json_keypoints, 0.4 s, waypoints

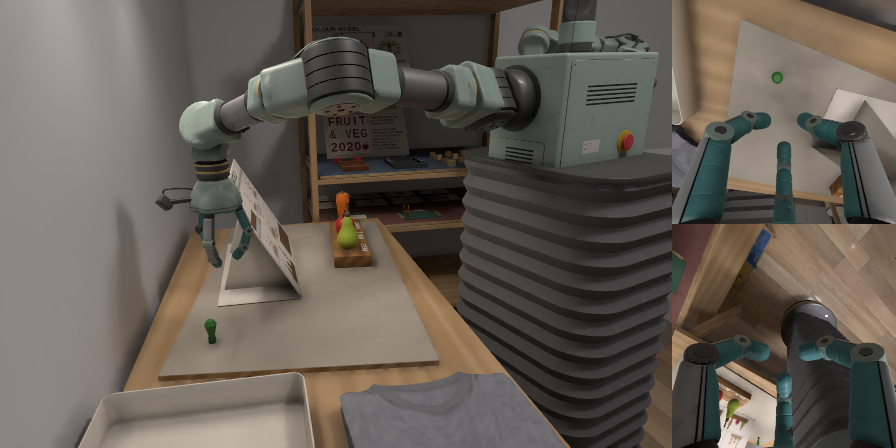R 348 -259 1140, 0 0 -100, -98 17 0, 35, tips 0 -26 132, 22 13 132, -22 13 133. L 197 707 985, 0 -1 -100, 91 42 0, 36, tips 0 26 147, 22 -13 147, -23 -13 146. Base. Camera -647 893 1306, 85 -43 -30, -46 -89 -3
{"right": {"points": [347.9, -258.3, 1259.9, 375.5, -263.6, 1140.0, 321.1, -254.0, 1139.8], "thumb": [0.0, -25.7, 132.0], "index": [22.1, 12.5, 132.4], "middle": [-22.4, 12.9, 132.7]}, "left": {"points": [197.2, 707.9, 1104.8, 222.7, 718.7, 984.7, 172.1, 695.1, 984.8], "thumb": [0.0, 25.9, 146.9], "index": [22.3, -12.8, 146.6], "middle": [-22.7, -13.0, 146.4]}, "base": [0.0, 0.0, 0.000]}

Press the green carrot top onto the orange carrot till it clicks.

{"right": {"points": [347.9, -258.4, 1259.9, 375.3, -263.6, 1140.0, 321.3, -254.1, 1139.8], "thumb": [0.0, -25.1, 131.9], "index": [22.9, 12.0, 132.4], "middle": [-22.3, 12.8, 132.8]}, "left": {"points": [188.5, 747.1, 1025.3, 214.0, 759.1, 905.4, 163.4, 735.5, 905.2], "thumb": [0.0, 26.0, 146.9], "index": [23.0, -12.7, 146.6], "middle": [-22.8, -13.0, 146.4]}}
